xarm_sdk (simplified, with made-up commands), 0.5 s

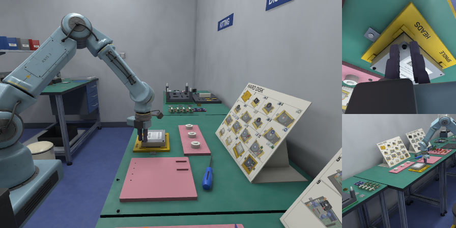R 287 -408 873, 0 0 -100, 55 83 0, 16. Base. Camera -508 -496 1219, 96 -3 -29, -3 -100 0
arm.set_servo_cartesian([287.2, -408.2, 873.0, 179.9, 0.1, 146.6])
arm.set_gripper_position(189)
base.move(0.0, 0.0, 0.0)

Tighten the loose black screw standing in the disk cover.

arm.set_servo_cartesian([296.6, -409.0, 873.3, 180.0, 0.1, 212.3])
